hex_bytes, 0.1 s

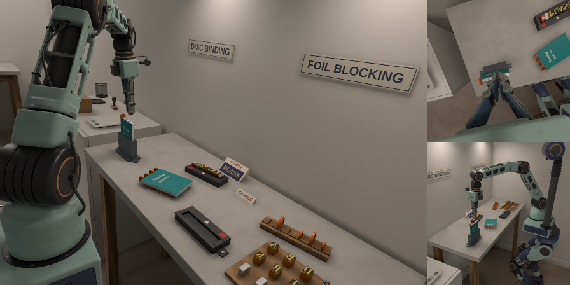R -296 280 990, 8 100 6, 66 -1 -75, 4. Base. Camera 491, 4 37 93, 99 -10 0

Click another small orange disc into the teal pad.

7E57AA845800800800FFF800800800
